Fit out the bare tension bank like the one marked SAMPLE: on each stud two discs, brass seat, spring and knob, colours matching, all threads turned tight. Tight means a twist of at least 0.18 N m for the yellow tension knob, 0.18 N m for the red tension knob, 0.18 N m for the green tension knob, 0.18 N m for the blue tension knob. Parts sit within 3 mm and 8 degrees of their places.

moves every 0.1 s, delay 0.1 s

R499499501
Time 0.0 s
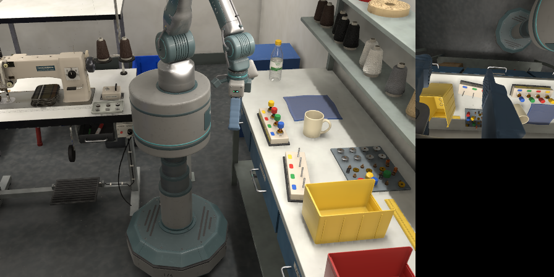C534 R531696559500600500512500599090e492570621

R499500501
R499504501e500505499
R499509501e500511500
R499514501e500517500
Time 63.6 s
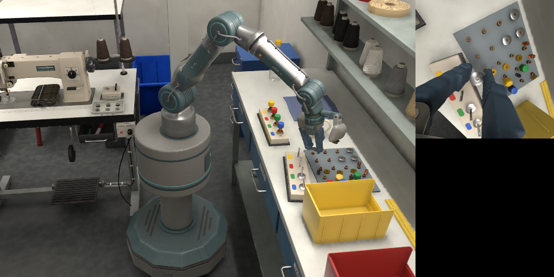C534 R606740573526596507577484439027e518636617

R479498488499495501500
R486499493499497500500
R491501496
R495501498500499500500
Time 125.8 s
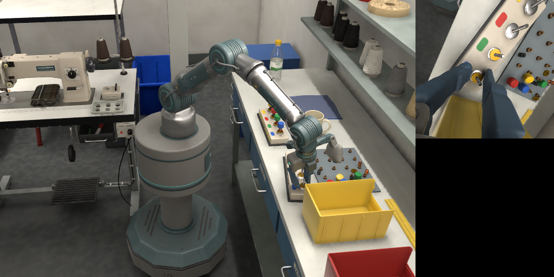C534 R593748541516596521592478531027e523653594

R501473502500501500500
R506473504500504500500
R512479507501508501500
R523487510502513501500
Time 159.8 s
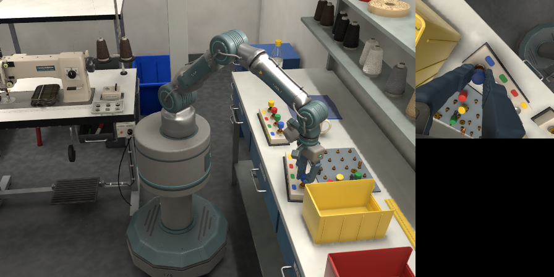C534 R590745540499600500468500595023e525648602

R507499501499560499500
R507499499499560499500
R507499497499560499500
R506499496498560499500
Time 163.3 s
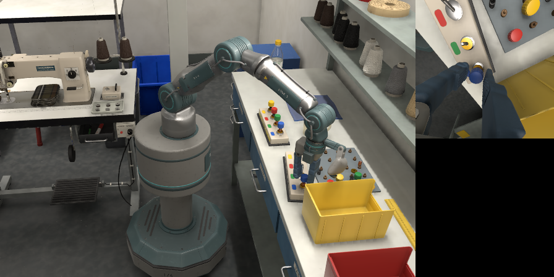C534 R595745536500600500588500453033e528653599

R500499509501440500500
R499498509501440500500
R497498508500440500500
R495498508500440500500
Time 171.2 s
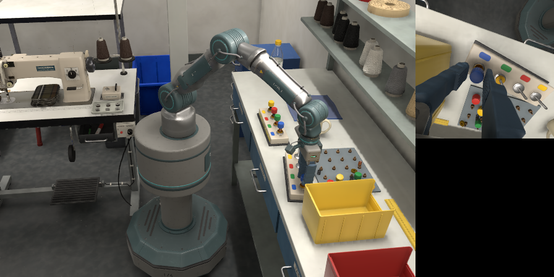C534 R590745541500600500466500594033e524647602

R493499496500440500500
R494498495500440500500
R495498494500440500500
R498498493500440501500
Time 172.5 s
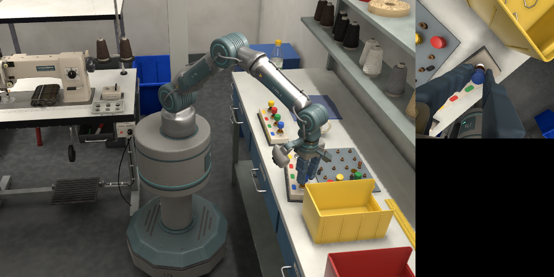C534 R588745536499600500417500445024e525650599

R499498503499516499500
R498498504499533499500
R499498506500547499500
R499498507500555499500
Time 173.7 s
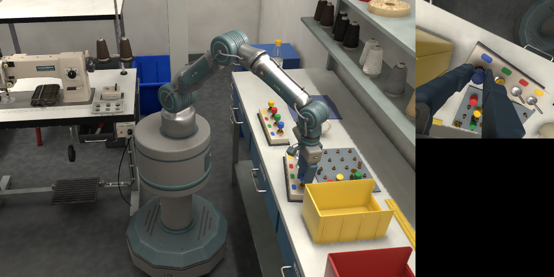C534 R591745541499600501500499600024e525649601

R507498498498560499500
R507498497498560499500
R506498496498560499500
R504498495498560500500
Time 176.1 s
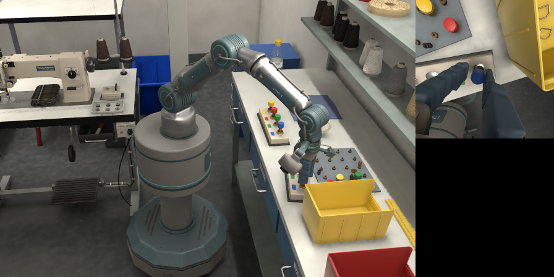C534 R590745534500600500456500410033e525651598

R504499498500452501500
R506498500500444501500
R507498502500441500500
R507498503500440500500
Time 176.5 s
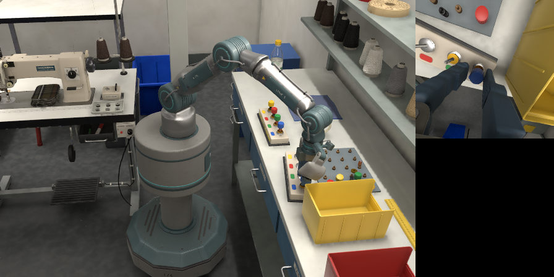C534 R592745534500600500530500405033e527653597

R506499505500440500500
R505499506501440500500
R503498507501440500500
R501498508500440500500
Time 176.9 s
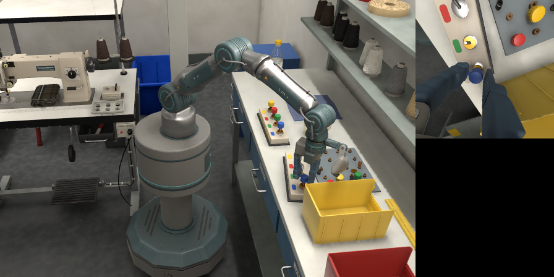C534 R595745536500600500593500462033e528653598

R500498509500440500500
R499498510501440500500
R497498509501440500500
R495498508500440500500
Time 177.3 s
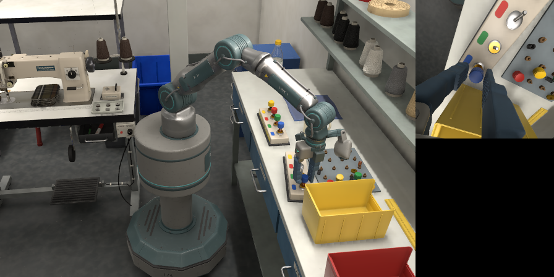C534 R594745539500600500588500547033e528651600

R493499507500440500500
R493499505501440500500
R492498503501440500500
R491498503500440501500
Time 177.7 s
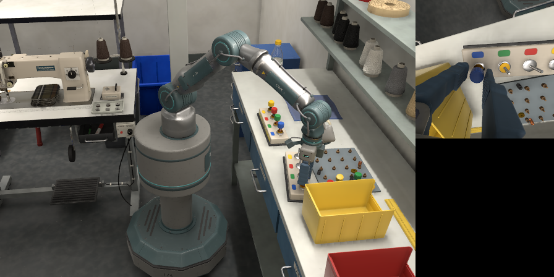C534 R592745541500600500520500598033e526648602

R491498501500440501500
R492499499500439501500
R492499497501439500500
R493498496501440500500
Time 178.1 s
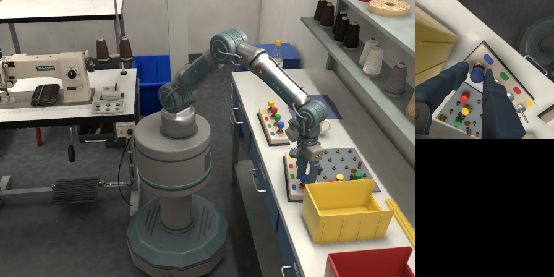C534 R589745541500600500437500578033e524647602

R494498494500440500500
R496498493500440500500
R498498493500440501500
R500499494500441501481
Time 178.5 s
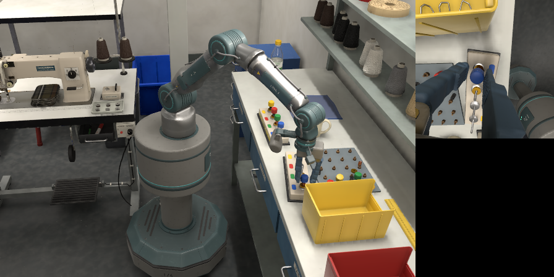C534 R587745537500600500400500502033e523648600

R502499496500448500500
R503499497500459500500
R502498499499477500500
R501498501499492500500
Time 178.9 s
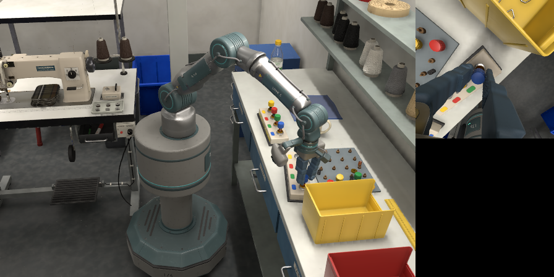C534 R588745536499600500416500446024e525650599

R500498501500499499500
R500498501500500499500
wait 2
R499498503500515499500
R498498504500532499500
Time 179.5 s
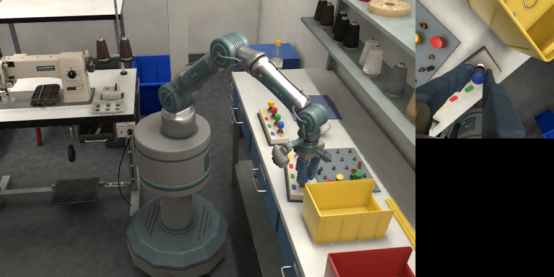C534 R588745536500600500416500446024e524649599

R499498506499545499500
R499498507499553499500
R501498507500557499500
R502498507500557499500
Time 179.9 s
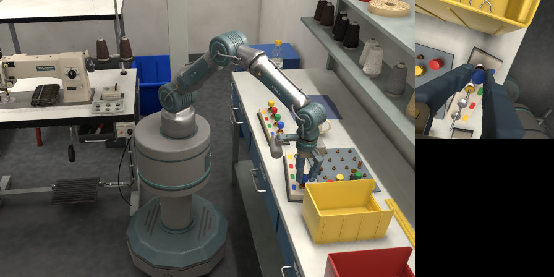C534 R588745538500600499401500512024e524648601

R503498506500557499500
R505498506500557499500
R506498505499557499500
R506498504499557499500
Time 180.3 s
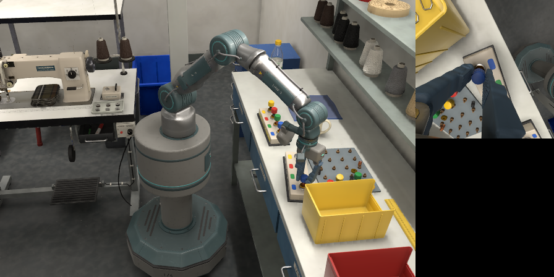C534 R589745540499600500442499581024e525648601

R507498502499557499500
R507498501499557499500
R507498499498558499500
R507498498498558499500
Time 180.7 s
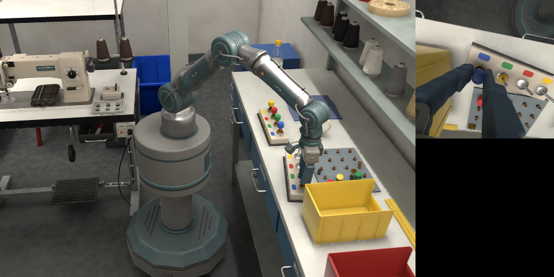C534 R591745541499600501521499598024e526649601

R506498497498557499500
R505498496498557499500
R504498495498557500500
R503498494498557500500
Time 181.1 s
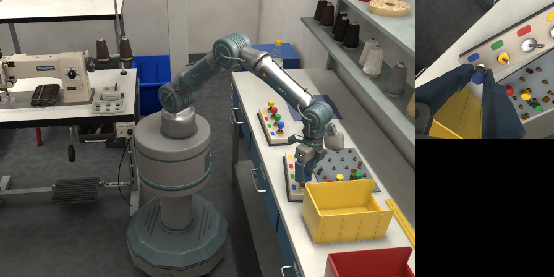C534 R593745539500600501587500549024e527651600

R501498494498557500500
R500498494499557500500
R498498494499558500500
R497498495499557500500
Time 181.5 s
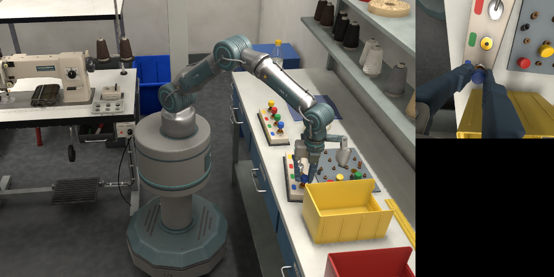C534 R594745537500600501595500470024e528652598

R497498496499550500500
R497498497499540500500
R498498498499525500500
hold
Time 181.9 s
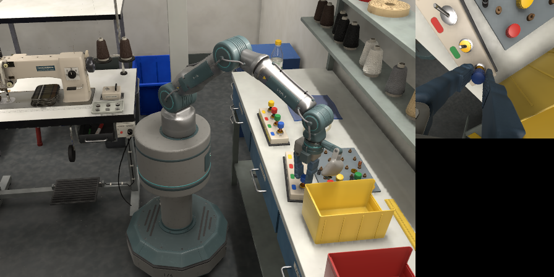C534 R593745535500600500558500419025e527652598

hold
hold
R498498500500516500500
R497498499500530500500
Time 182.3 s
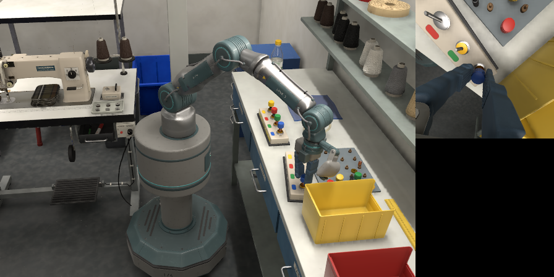C534 R593745535500600500554500416025e527652598

R495498499500537500500
R495498500500535500500
R497498500500522500500
hold
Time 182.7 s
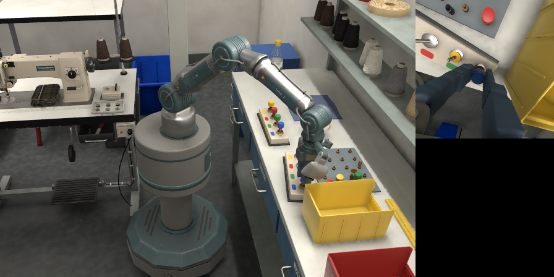C534 R591745535500600500509500400024e526652598

R499498500499503500500
hold
hold
R497498500500516500500
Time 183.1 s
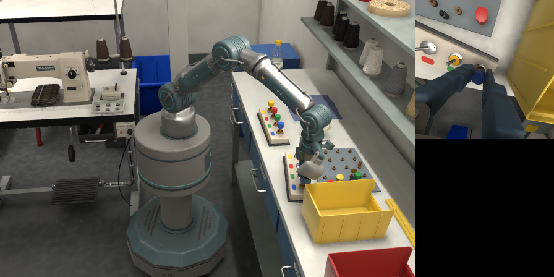C534 R591745535500600500506500400023e526652598

R496498501500530500500
R495498501499537500500
R495498502499535500500
R496498502500524500500
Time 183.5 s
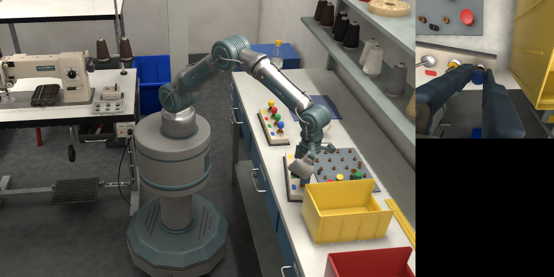C534 R590745534500600500468500405025e525651598

hold
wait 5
R500498501
hold
hold
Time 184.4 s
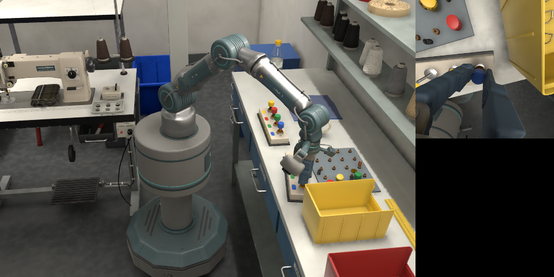C534 R590745535500600500455500411025e525651598

R500498501500501500510
R500498501500501500507
hold
hold
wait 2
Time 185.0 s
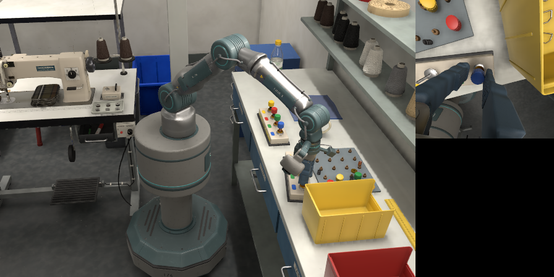C534 R590745534500600500454500411032e525651598

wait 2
R499496500
R499492499
R498484499
R499479501500499500500
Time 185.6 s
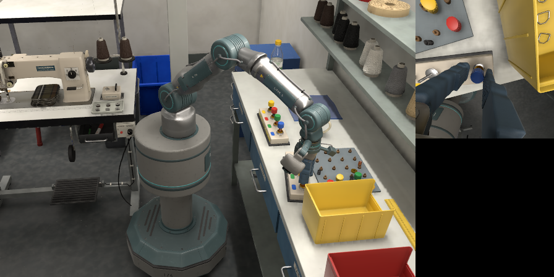C534 R590742534500600500454500411032e525650598

R505479505499496499500
R513483509498492497500
R523489515497486495500
R531495520496480494497
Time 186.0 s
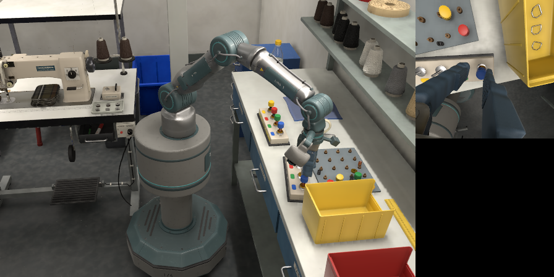C534 R595736537504600497465499406032e525648602

R540500526496475492500
R546503530496471490493
R548506532496469488500
R548507533497469488497
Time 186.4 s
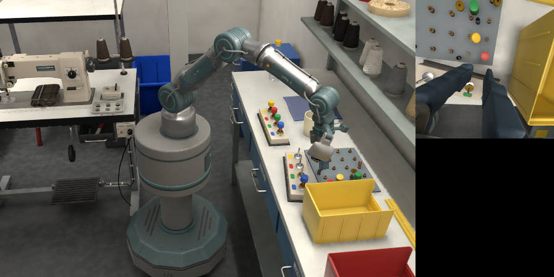C534 R613737549518598496504495400025e529648607

R548508533499469488500
R549509534501469487500
R548510534503469487500
R547510534504469488497
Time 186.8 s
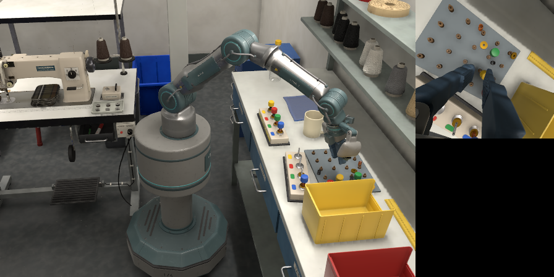C534 R634742563534594508546491412022e536653608

R546511533505469488500
R543512532505471489500
R535512527505475491500
R528510522505480493500
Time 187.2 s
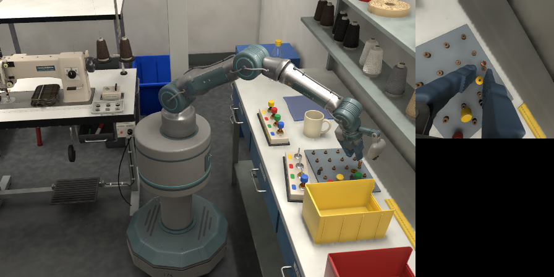C534 R651747575538588529576488437019e547668605

R519509515504486495500
R512507510503492497500
R505505506502496498500
R501503503
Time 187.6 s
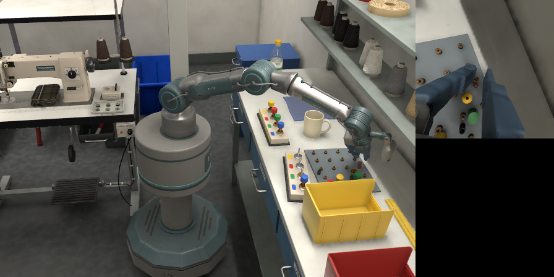C534 R658751580537584539584487448019e553678603

R499501501
R499500501500500499500
hold
hold
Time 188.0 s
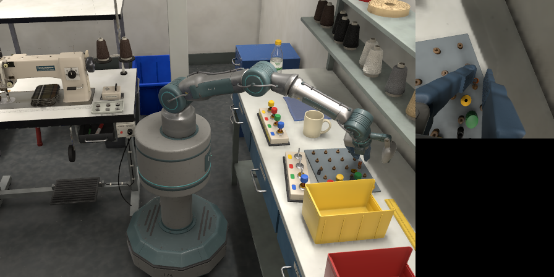C534 R658751580538584539584486448019e553679602

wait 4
R499501502
R499503503
R499505503
R499505502
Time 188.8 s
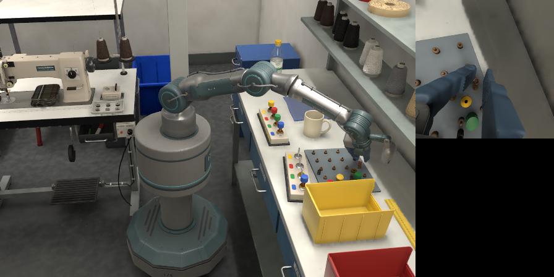C534 R658753581538584539584486448019e553679603

R499506501
R499507501
R499506501
R499505501500500500496
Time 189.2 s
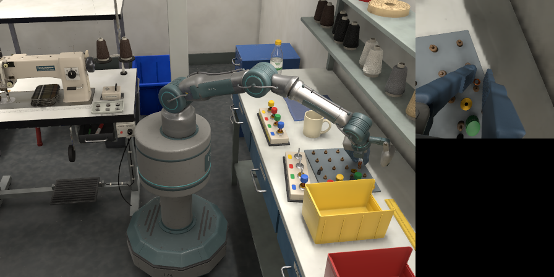C534 R658756581538584539584486448019e553680602

R497502502
R496501502
hold
hold
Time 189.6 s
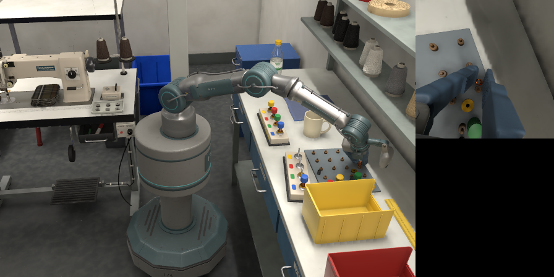C534 R657757581538584539584486448015e553679602

hold
R499498502500500500497
hold
R499499502500500500497
hold
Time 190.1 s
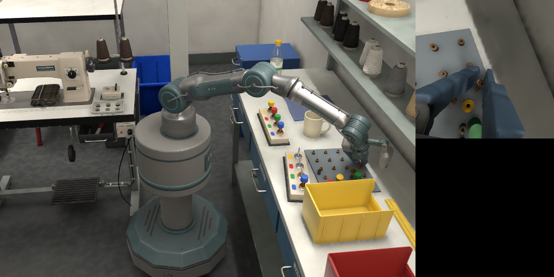C534 R657757581538584539584486448012e553679602

hold
hold
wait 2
R499495501
R499490501
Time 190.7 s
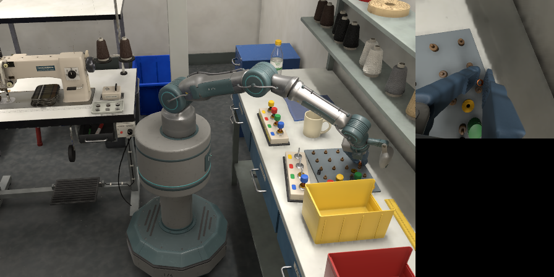C534 R657757581538584539584486448011e553679603

R497483500
R493479498499501500500
R484478494499502500500
R473480490500504500500
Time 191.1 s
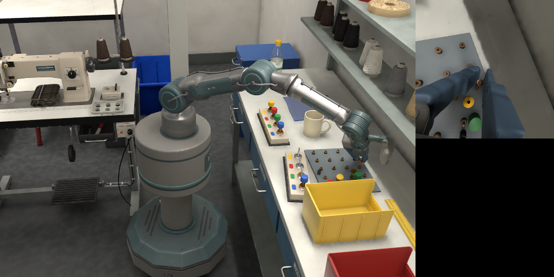C534 R655751580538584538584486448011e550673603

R461482484500506500500
R452484481500507500500
R446485478500507500500
R444486477500507500500
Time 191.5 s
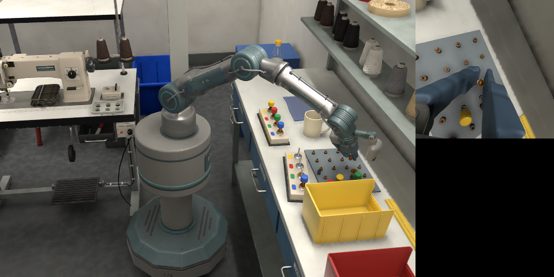C534 R639744573542584535579486440011e536657603

R443487476500508501500
R444488476500508501500
R446489477500507501500
R450491480500507501500
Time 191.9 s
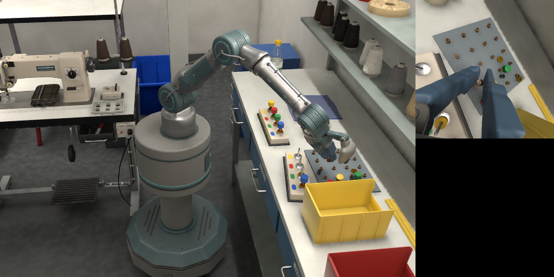C534 R615739562546584530571486431011e521645602

R458494483500506501500
R468496487500504501500
R478498491500502501500
R486499495500502501500
